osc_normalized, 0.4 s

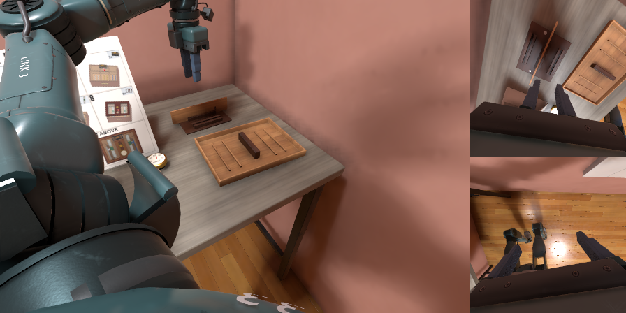R 299 -280 233, 1 0 -100, 0 -100 0, 110. L 432 569 164, -1 0 -100, -3 -100 0, 30. Base. Head 45 42. Camera 88 59 401, 53 53 -67, 71 -71 0

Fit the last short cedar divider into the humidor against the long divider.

[0.000, 0.000, 0.000, 0.000, 0.000, 0.000, -1.00, 0.188, 0.139, -0.359, 0.000, -0.011, -0.290, 0.45, 0.000, 0.000, 0.000, 0.000, 0.000]
